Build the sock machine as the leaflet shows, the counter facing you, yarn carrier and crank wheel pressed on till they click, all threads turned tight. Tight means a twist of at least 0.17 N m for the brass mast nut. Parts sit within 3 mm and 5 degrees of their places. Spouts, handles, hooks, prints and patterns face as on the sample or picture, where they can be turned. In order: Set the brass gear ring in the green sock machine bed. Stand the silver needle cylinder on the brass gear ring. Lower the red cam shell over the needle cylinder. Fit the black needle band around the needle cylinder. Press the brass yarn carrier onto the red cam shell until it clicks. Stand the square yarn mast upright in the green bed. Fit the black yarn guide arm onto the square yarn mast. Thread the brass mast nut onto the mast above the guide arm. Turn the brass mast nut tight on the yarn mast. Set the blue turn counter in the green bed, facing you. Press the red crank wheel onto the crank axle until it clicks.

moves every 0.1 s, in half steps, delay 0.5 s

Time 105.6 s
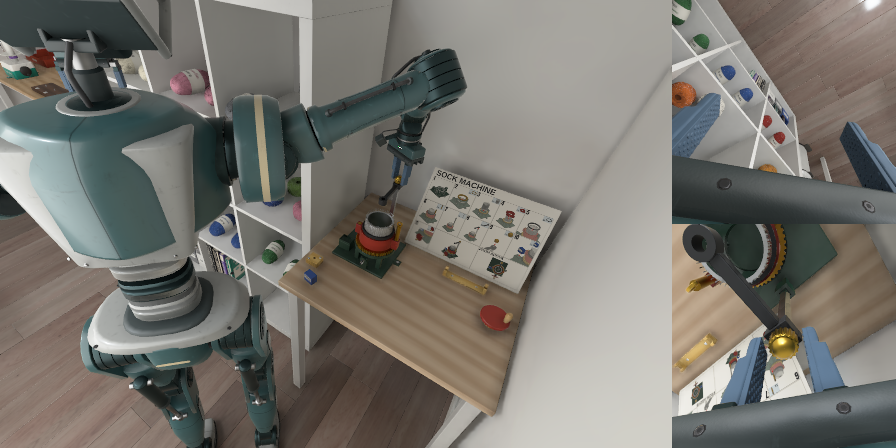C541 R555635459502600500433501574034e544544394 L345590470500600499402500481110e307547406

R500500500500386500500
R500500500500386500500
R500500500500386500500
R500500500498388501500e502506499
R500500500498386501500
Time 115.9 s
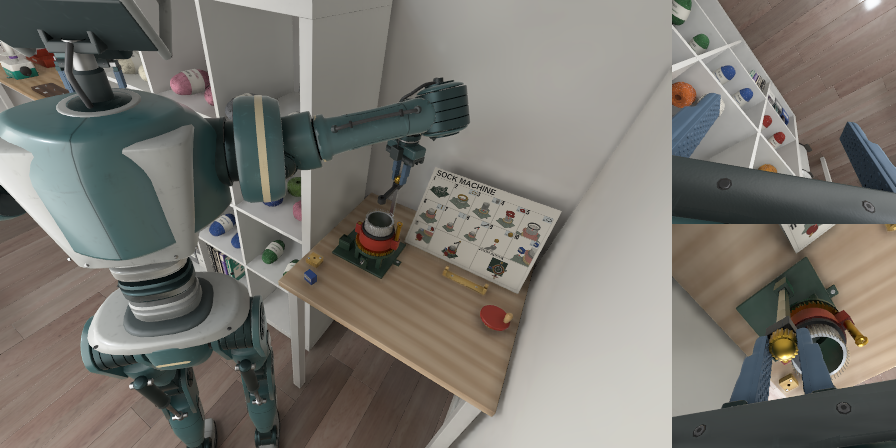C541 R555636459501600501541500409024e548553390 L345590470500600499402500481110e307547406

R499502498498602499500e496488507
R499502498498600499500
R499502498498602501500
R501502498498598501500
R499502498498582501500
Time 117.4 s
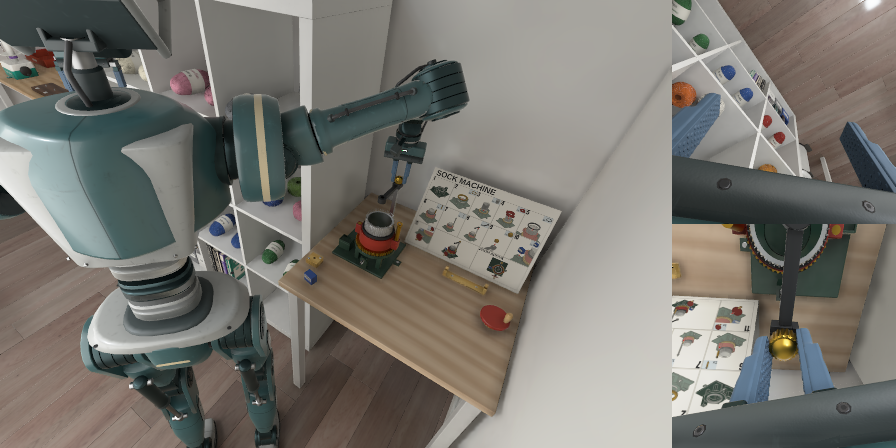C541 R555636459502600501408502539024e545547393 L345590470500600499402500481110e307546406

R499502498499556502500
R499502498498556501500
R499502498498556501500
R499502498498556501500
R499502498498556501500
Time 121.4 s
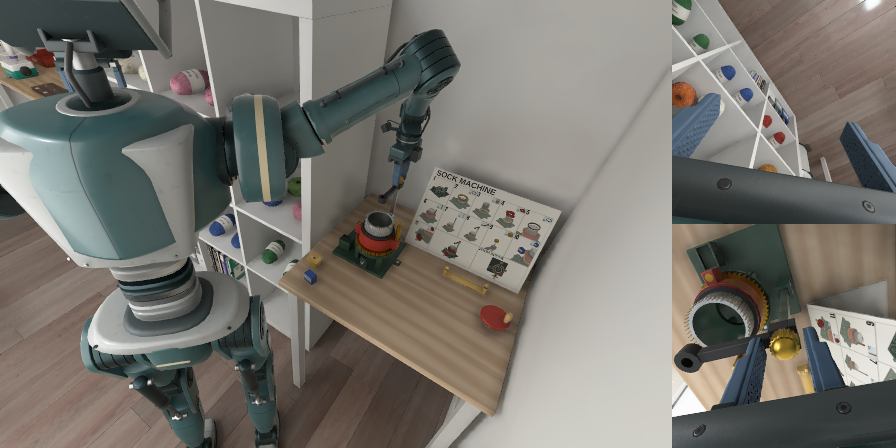C541 R555636459502600500541499591035e541539398 L345590470500600499402500481110e307547406

R498500501500386500500
R500500500500386500500
R500502500498386501500
R500500500498386501500
R500500500500386500500
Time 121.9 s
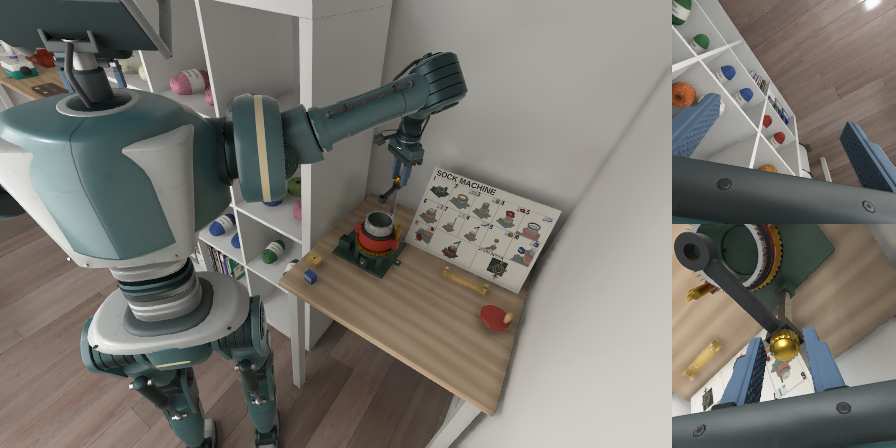C541 R555636459502600500439501579035e544545394 L345590470500600499402500481110e307547406

R500500500500386500500e501504496
R498500501500386500500
R500500500500384500500
R500500500500386500500
R500500500500392500465
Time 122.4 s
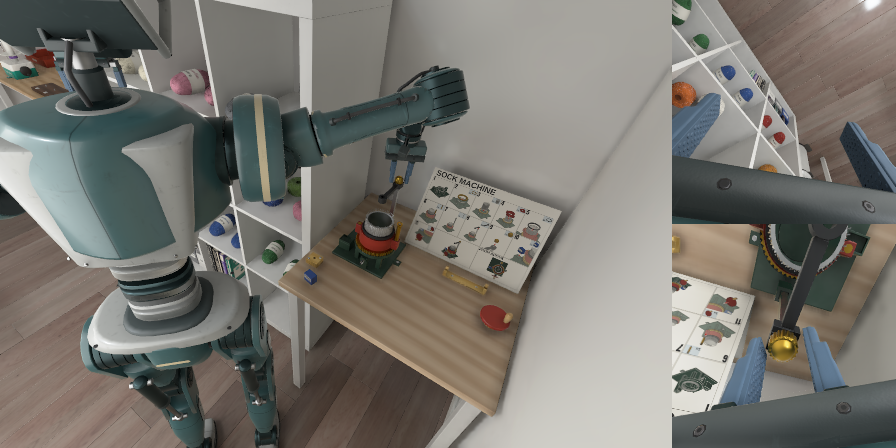C541 R555636459502600500401502484035e546550392 L345590470500600499402500481110e307546406

R500500500500434500500
R500500500500476500500
hold
hold
hold
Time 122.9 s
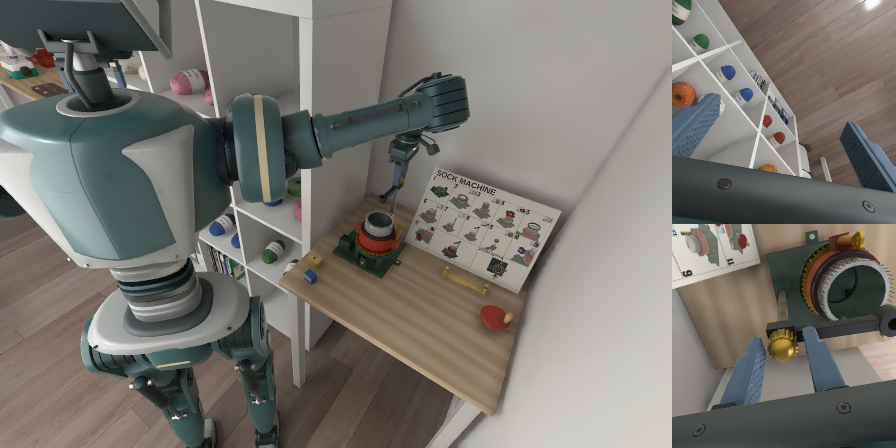C541 R555636459502600501465501406030e547552391 L345590470500600499402500481110e307547406

R500500500500526500500
R500500500500550500500
R500500500500558500500
R500500500500558500500
R502500499500558500500
R501500498498558501500e497492505
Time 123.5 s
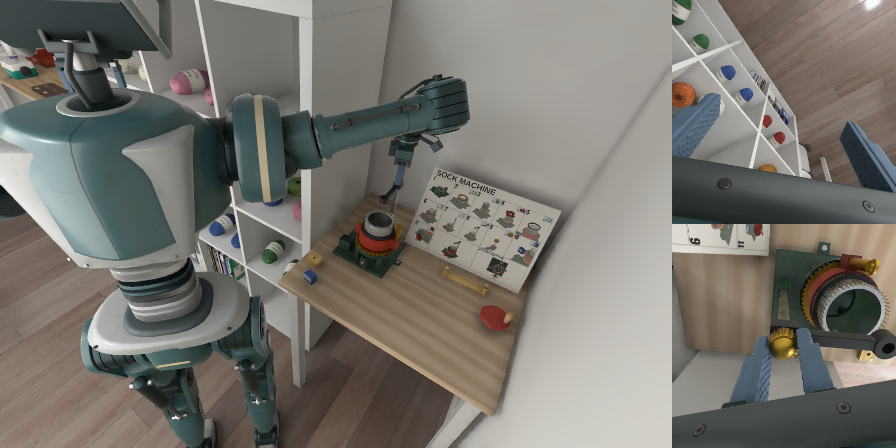C541 R554636459502600501473501404024e547552390 L345590470500600499402500481110e307547406

R499500498498558499500
R499500498498558499500
R499500498500558500500
R499500498500558500500
R500500500498558501500
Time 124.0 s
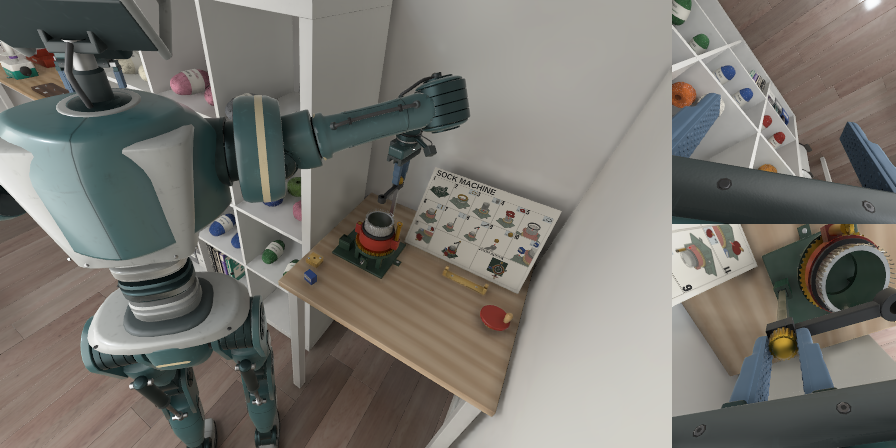C541 R555636459501600501427502431024e547551391 L345590470500600499402500481110e307547406

R500500500498558501500
R499500498498558501500
R499500498500558500500e495488505
R499500498500560500500
R500500500500498500500
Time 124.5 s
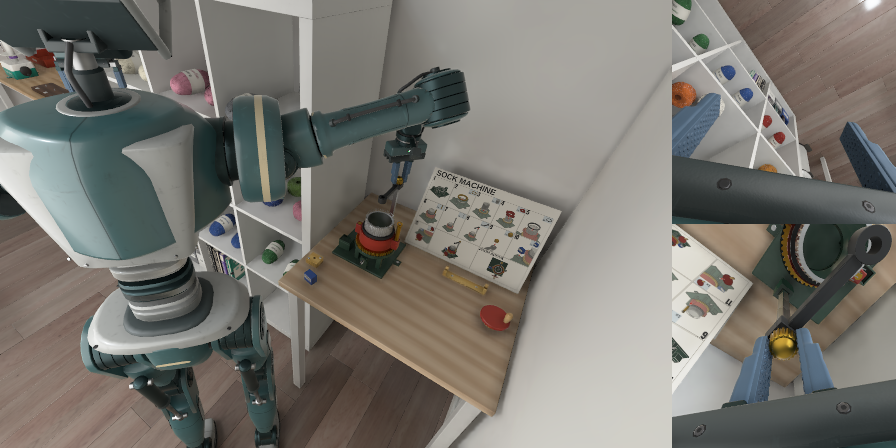C541 R554636459502600501402502479024e546549392 L345590470500600499402500481110e307547406

hold
hold
hold
hold
R499500498500500500500
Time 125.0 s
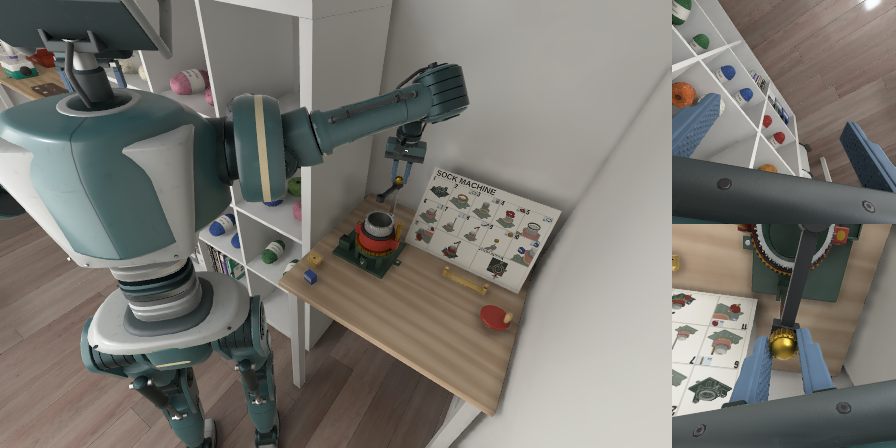C541 R555636459502600500404502527024e546548393 L345590470500600499402500481110e307547406

R499500498500504500500
hold
hold
R498500501500500500510
hold
hold
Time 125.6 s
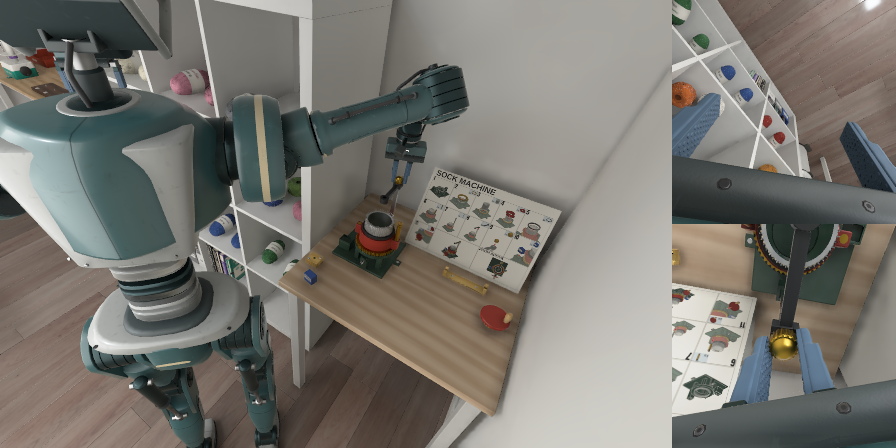C541 R555636459502600500402502518024e546548393 L345590470500600499402500481110e307547406

hold
R502496499
R500476500
R497456497500498500500
R479454485499484496500
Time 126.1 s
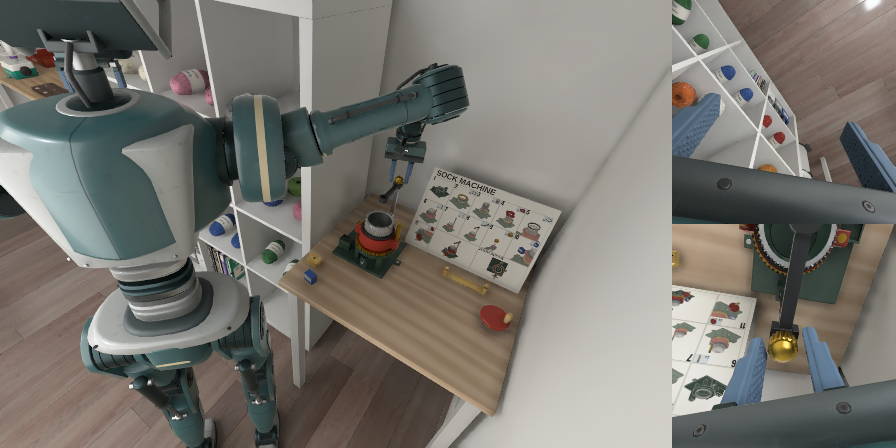C541 R554636459502600501402502519034e546548392 L345590470500600499402500481110e307547406

R458468472497466490500
R434496459494444485500
R418524453492430484521
R414550454490426484500
R417568459488424485500
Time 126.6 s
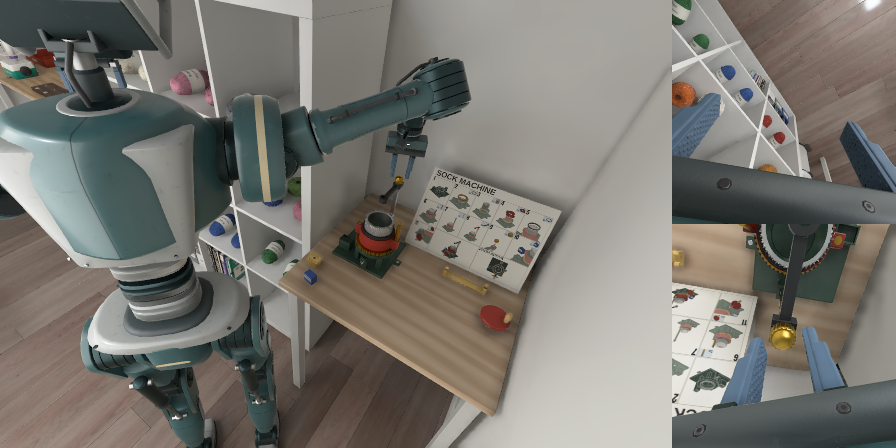C541 R553629458503600500401503514034e544543390 L345590470500600499402500481110e307547406

R423584464486424485500
R430594469487426483500
R439600470489428482500
R446600468489430482500
R452602465491430480500
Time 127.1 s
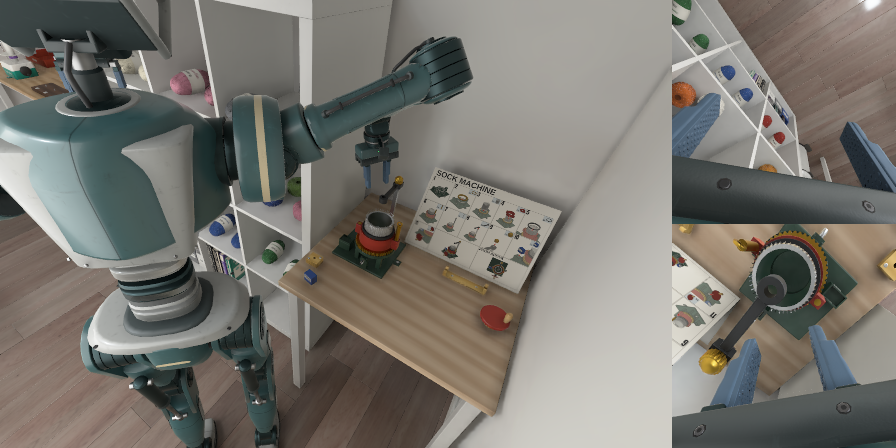C541 R532637447519598499413516452054e543539391 L345590470500600499402500481110e307547406

R456604460492430477500
R456596451492428477500
R450586443490426478500
R444566436489424480500
R438546429488424485500
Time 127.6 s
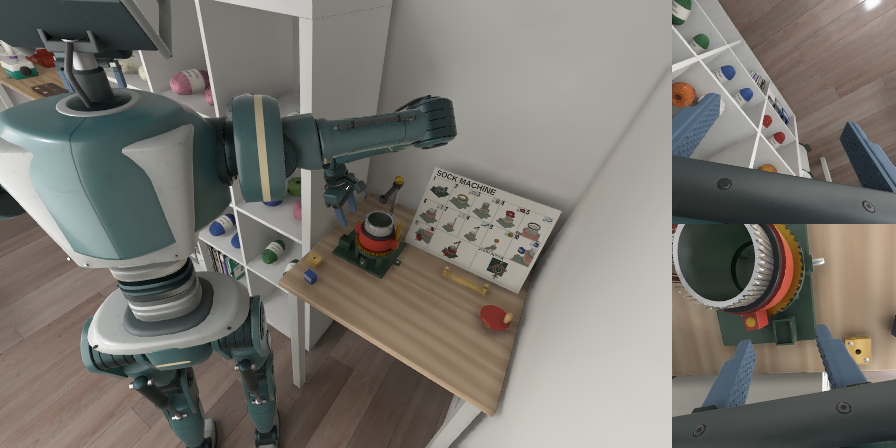C541 R515664438535594505467517407055e548575398 L345590470500600499402500481110e307547406

R431522425487428491500
R427506426485434498500
R439496439488450503500
R456496458493470504500
R476498477496486501500
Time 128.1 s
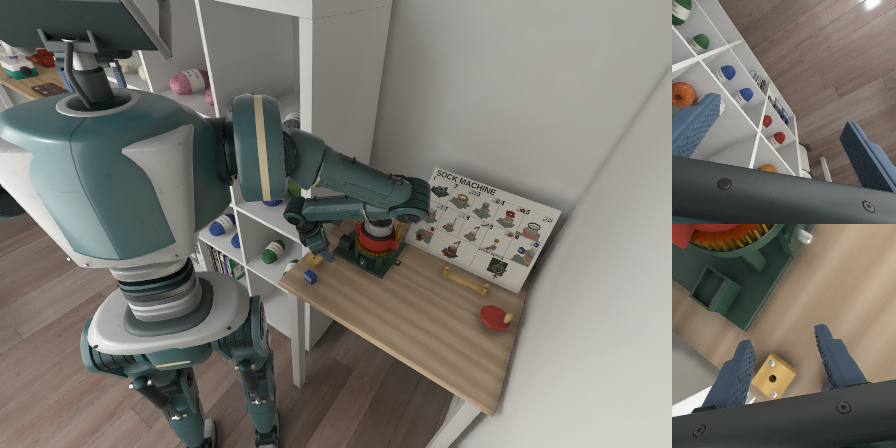C541 R500685422542588524537507407055e542606388 L345590470500600499402500481110e307547406

hold
hold
hold
R500500500
R501502502
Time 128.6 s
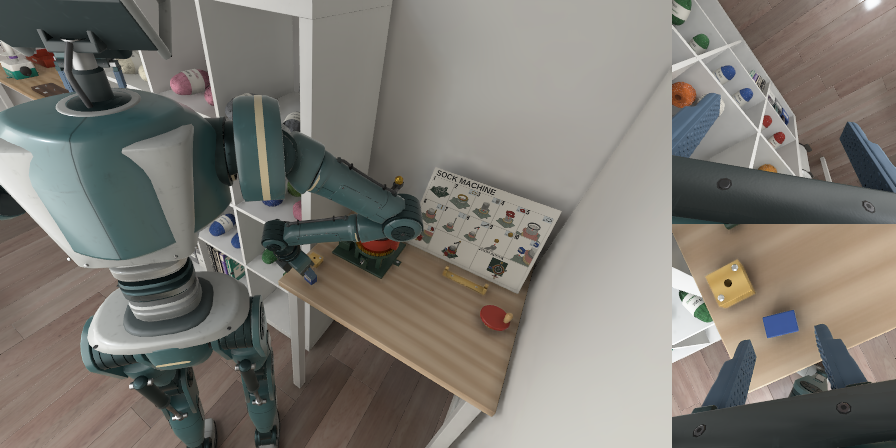C541 R486685408531590531571500429055e539612384 L345590470500600499402500481110e307547406

R504514507499500502500
R507528513499500504500
R510536514
R512536513
R511534512
R509530510
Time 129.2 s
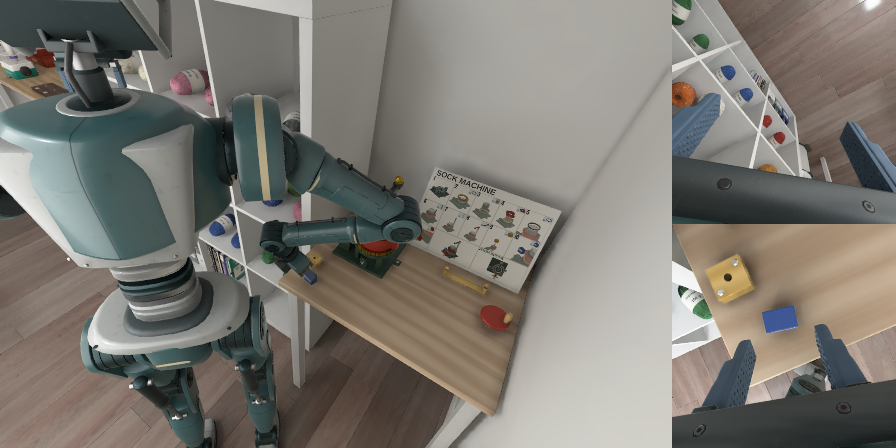C541 R486686409531590530571500429055e539611384 L345590470500600499402500481110e307547406

R505518505
R502506501
R500500500
R500500500500500500460
R500500500500500500460
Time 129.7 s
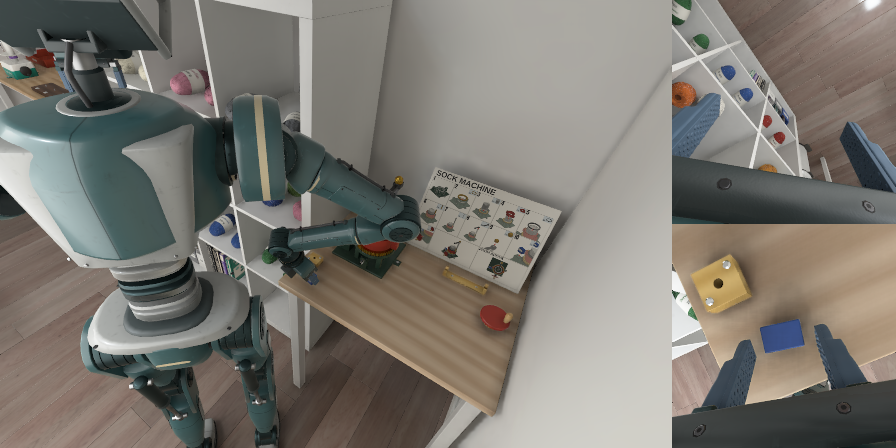C541 R489695412530591530571500429055e539612384 L345590470500600499402500481110e307547406

R500500500500500500460
R500500500500500500460
R500500500500500500465
hold
hold
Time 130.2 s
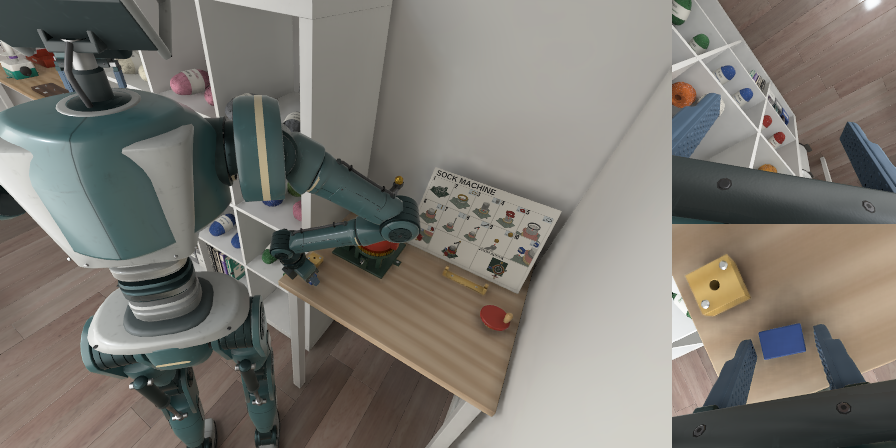C541 R489696412530591530571500429044e539612384 L345590470500600499402500481110e307547406

hold
R504478507501496498500
R513458519501492496500
R535450547501490496500
R556448572503490495500
R566454588502488493500
R570466595504486491500
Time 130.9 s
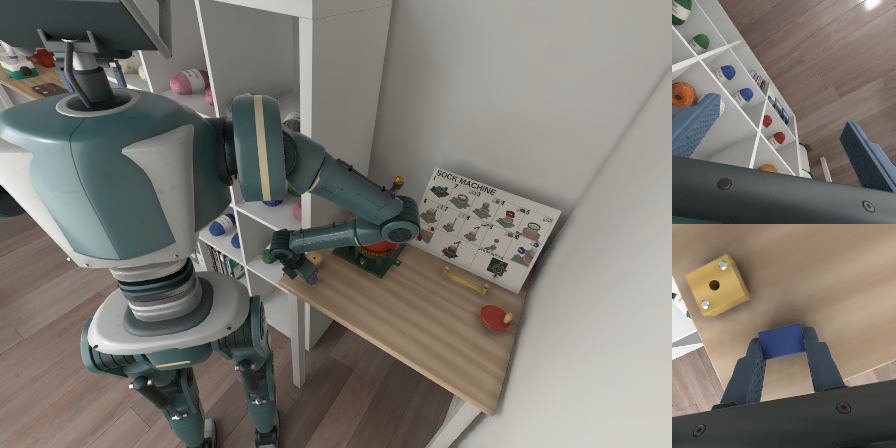C541 R489696412530591530571500429034e539611385 L345590470500600499402500481110e307547406

R573480597504486491500
R569492592504486493500
R554500573502488493500
R538504550501492496500
R519502526
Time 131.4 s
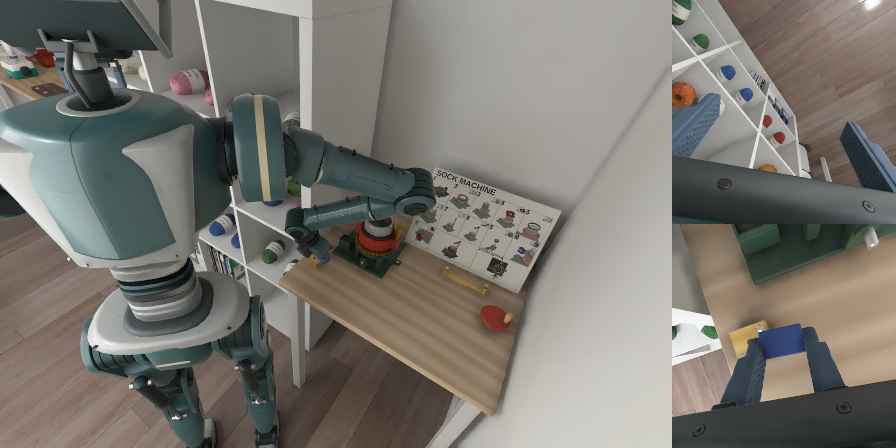C541 R502683429532588535578497437034e546592393 L345590470500600499402500481110e307547406

R506500507
R500500500
hold
hold
R499504498
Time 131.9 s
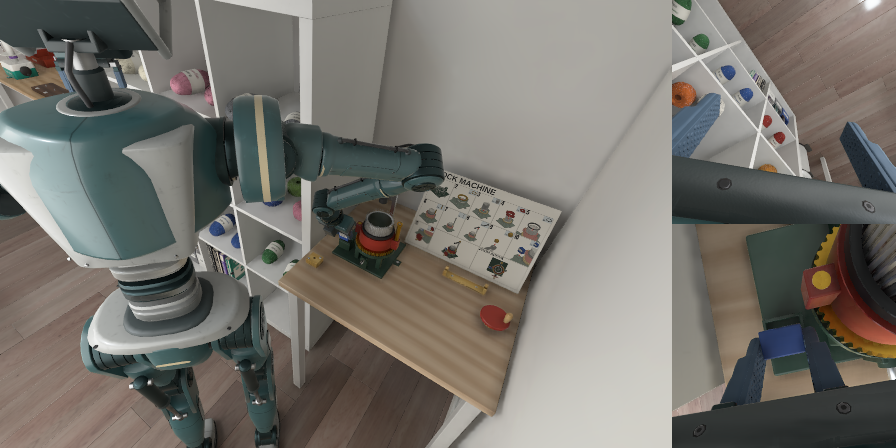C541 R517682449533586540583493445034e547586396 L345590470500600499402500481110e307547406

R501508498
R501510498499500498500
R502510499
R502510499
R500508500
R498504499
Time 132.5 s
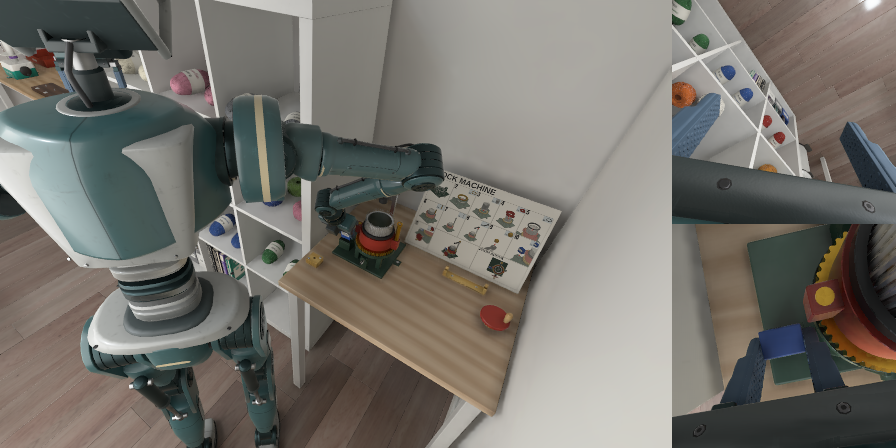C541 R518683449533586540584493445034e547587396 L345590470500600499402500481110e307547406

R493504498
R491504496
R489504497499500502500
R491504498498500507500
R493506498494498510500
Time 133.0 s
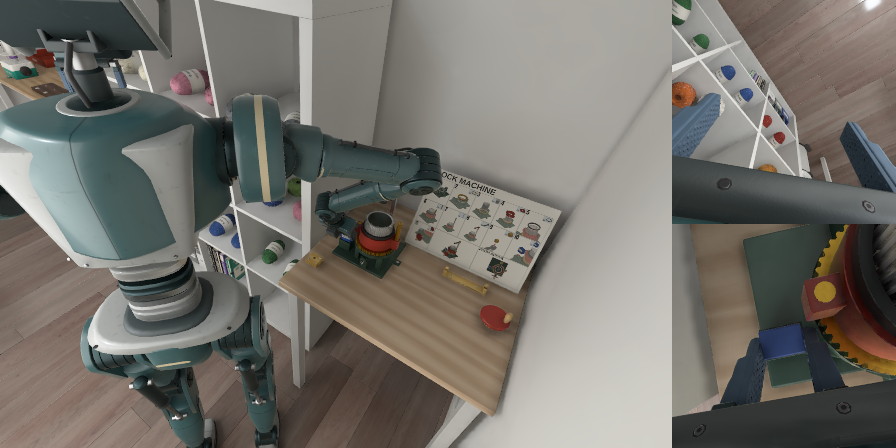C541 R518684449534585540583492445034e547589396 L345590470500600499402500481110e307547406

R495506497493498512500
R498506499493500514500
R499508498495500514500
R502506499495500512500
R502504499
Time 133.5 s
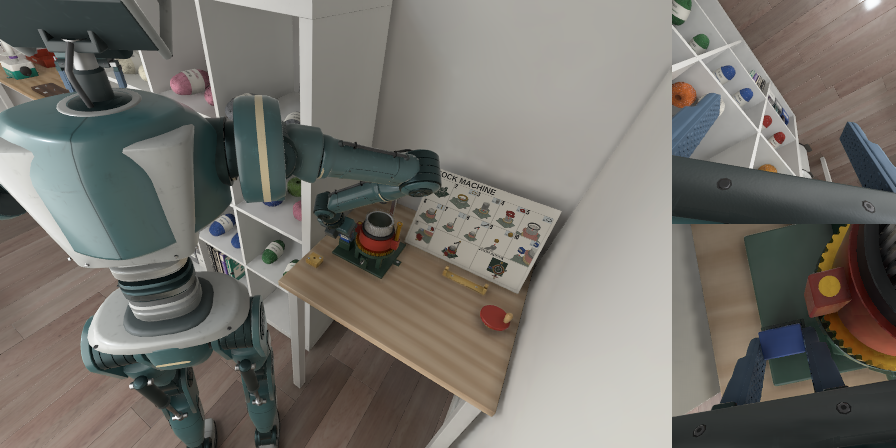C541 R517685449532586539583494445034e547589396 L345590470500600499402500481110e307547406

hold
hold
hold
R500502500500500500510
R500502500500500500504
